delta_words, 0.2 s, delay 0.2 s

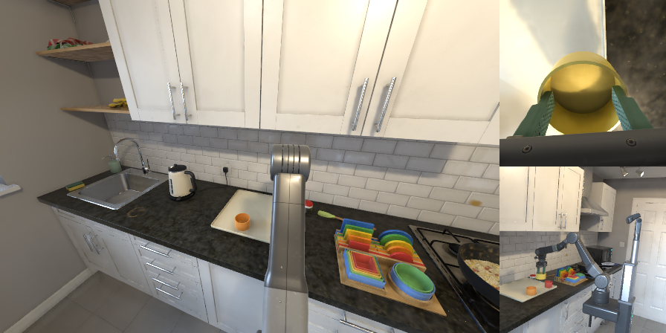R 219 562 725, 0 100 1, 94 0 -34, 66. Base. Camera 691, 0 40 91, 100 0 0

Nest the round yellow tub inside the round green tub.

R right 91 up 38 near 79 tipaway 0 open 3
